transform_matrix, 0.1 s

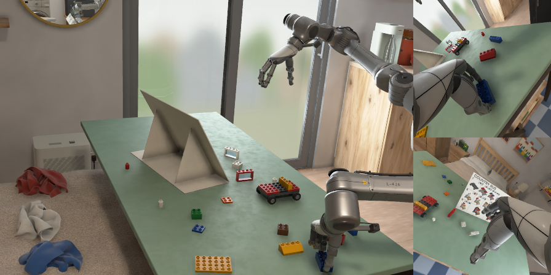R 495 -442 334, 0 0 -100, 100 0 0, 104, tips 9 -10 133, 25 112 135, 7 113 135, -11 113 131. L 697 222 19, 0 0 -100, 34 94 0, 37, tips 13 -14 134, 17 -88 135, 7 -47 76, -11 -44 68. Base. Camera 1433 1097 749, -37 -86 -34, -93 37 6
right matrix: 0.001 1.000 -0.002 0.495 1.000 -0.001 0.000 -0.442 0.000 -0.002 -1.000 0.334; gripper: 0.104; thumb: 0.009 -0.010 0.133; index: 0.025 0.112 0.135; middle: 0.007 0.113 0.135; ring: -0.011 0.113 0.131
left matrix: -0.939 0.345 0.004 0.697 0.345 0.939 0.000 0.222 -0.003 0.001 -1.000 0.019; gripper: 0.037; thumb: 0.013 -0.014 0.134; index: 0.017 -0.088 0.135; middle: 0.007 -0.047 0.076; ring: -0.011 -0.044 0.068
base: 0.000 0.000 0.000

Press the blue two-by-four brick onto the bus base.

left matrix: -0.939 0.345 0.003 0.696 0.345 0.939 0.000 0.223 -0.003 0.001 -1.000 0.022; gripper: 0.022; thumb: 0.016 -0.049 0.126; index: 0.020 -0.054 0.127; middle: 0.007 -0.047 0.073; ring: -0.011 -0.044 0.065
